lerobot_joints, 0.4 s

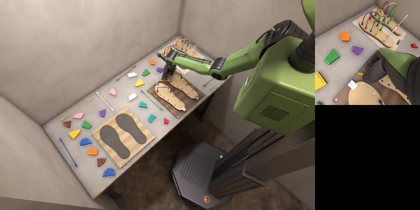R joints 22 12 55 -69 96, 540 -295 61, 21 42 -88, -6 -90 -44, 8, tips 15 30 125, 15 63 126, 6 44 74, -10 40 66. Torso joints 918. Base. Camera 226 456 1105, 21 -44 -87, -89 -45 1
{"j1.pos": 22.1, "j2.pos": 12.2, "j3.pos": 55.1, "j4.pos": -69.4, "j5.pos": 95.7, "grip.pos": 8, "thumb_x.pos": 15.0, "thumb_y.pos": 30.3, "thumb_z.pos": 124.8, "index_x.pos": 15.1, "index_y.pos": 62.7, "index_z.pos": 125.8, "middle_x.pos": 6.3, "middle_y.pos": 43.6, "middle_z.pos": 74.4, "ring_x.pos": -9.9, "ring_y.pos": 40.3, "ring_z.pos": 65.9, "t1.pos": 918.0, "forward.pos": 0.0, "left.pos": 0.0, "turn_left.pos": 0.0}

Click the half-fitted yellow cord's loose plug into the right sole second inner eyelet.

{"j1.pos": 22.7, "j2.pos": 12.1, "j3.pos": 53.6, "j4.pos": -69.3, "j5.pos": 97.6, "grip.pos": 8, "thumb_x.pos": 15.2, "thumb_y.pos": 30.2, "thumb_z.pos": 124.8, "index_x.pos": 14.8, "index_y.pos": 63.2, "index_z.pos": 125.9, "middle_x.pos": 6.3, "middle_y.pos": 43.4, "middle_z.pos": 74.3, "ring_x.pos": -9.9, "ring_y.pos": 40.3, "ring_z.pos": 65.2, "t1.pos": 918.0, "forward.pos": 0.0, "left.pos": 0.0, "turn_left.pos": 0.0}
